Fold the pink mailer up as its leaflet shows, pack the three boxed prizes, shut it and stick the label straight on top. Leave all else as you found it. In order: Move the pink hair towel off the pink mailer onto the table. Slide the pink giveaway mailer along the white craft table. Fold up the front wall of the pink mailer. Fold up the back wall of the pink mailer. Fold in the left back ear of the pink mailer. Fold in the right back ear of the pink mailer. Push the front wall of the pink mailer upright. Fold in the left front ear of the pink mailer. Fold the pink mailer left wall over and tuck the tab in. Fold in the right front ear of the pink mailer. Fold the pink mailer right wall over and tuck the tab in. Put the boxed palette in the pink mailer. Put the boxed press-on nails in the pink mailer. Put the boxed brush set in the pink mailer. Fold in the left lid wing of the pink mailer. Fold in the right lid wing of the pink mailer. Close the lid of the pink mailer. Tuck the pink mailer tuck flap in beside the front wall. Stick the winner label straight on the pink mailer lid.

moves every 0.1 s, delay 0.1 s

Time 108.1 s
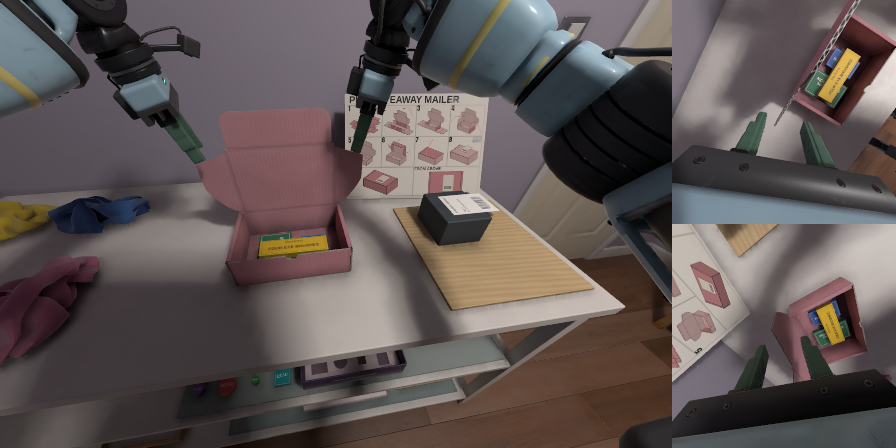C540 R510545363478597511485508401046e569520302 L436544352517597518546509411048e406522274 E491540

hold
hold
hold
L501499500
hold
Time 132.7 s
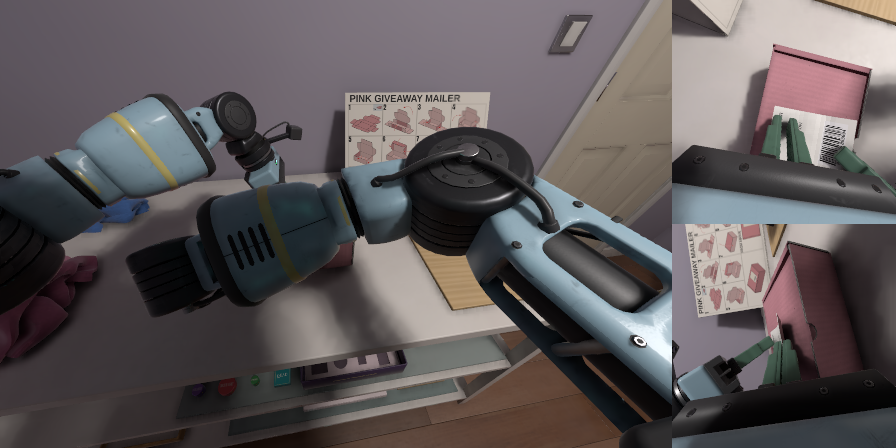C540 R476577333537543582508587451000e530532296 L478576354540591510517503402009e419537282 E491540

hold
hold
R500500501500500500514
hold
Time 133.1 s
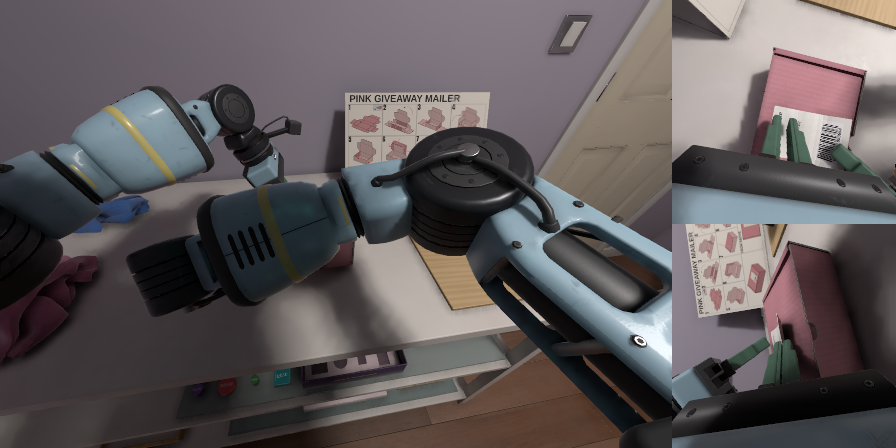C540 R476577333537543582508587451001e530532296 L478575354540591509517503402009e419537282 E491540

R500500500
hold
R503498494
R508496485e505490500
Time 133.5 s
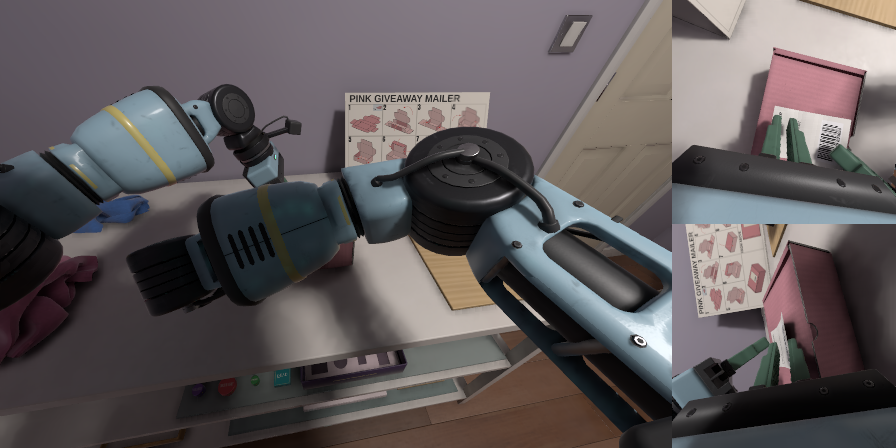C540 R476577333537543582508587451014e530532296 L478575354540591509517503402009e419537282 E491540

R520488481499498500500e518474502 L502501490
R535476482496494499500e534452500 L505505473
R547470487494490499500e550438495 L505511471
R553471493494489498500e564448495 L502513484
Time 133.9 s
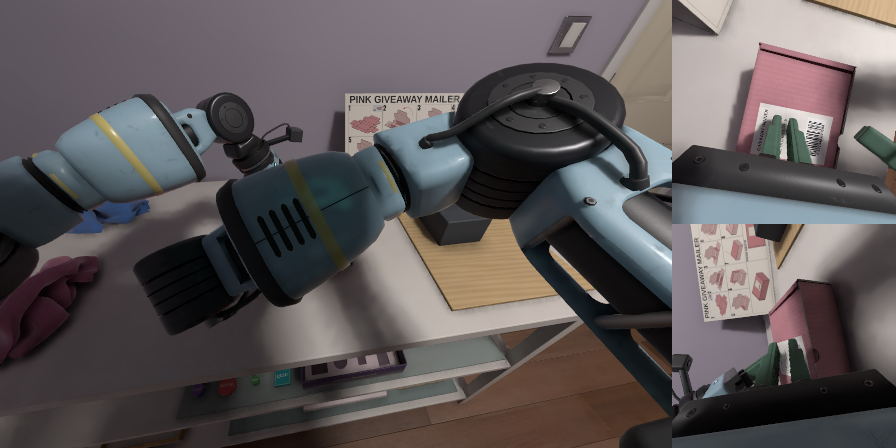C540 R487570326531546583513585449014e538520297 L479577347539591510517503402009e414537280 E491540

R556475499493488498500e574467496 L501511496
R557477502493487498500 L500507501
R551479502494487498500 L501498501
R539485501495487498500e569503490 L500485501
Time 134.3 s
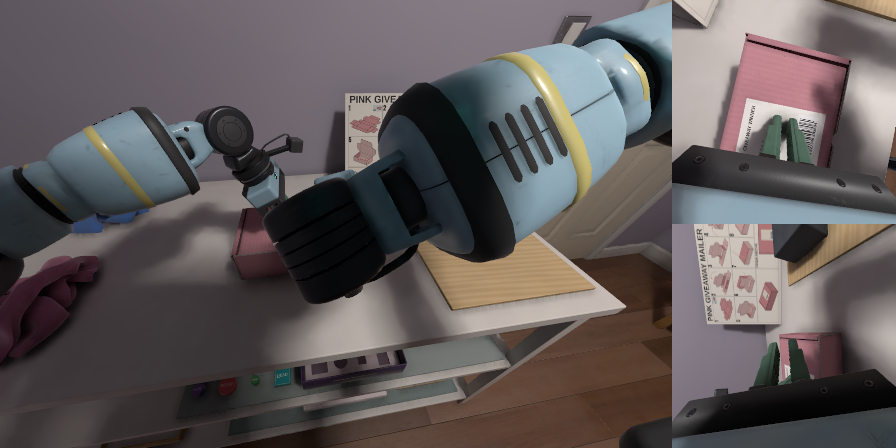C540 R509560325518552584524580445014e570503294 L479580345540591510517503402009e410539279 E491540

R524490501496490498500e548511494 L502483491
R510495500498495499500e522508498 L505497473e483494492
R501499500 L504511470e480501491
L501515484e489504495
